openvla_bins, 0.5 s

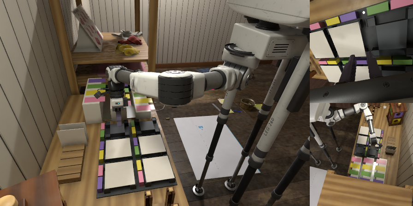R -162 89 838, 3 96 28, -21 -26 94, 24. Base. Camera 659, 4 -83 -55

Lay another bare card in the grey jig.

35 109 107 164 124 136 55 128 128 128
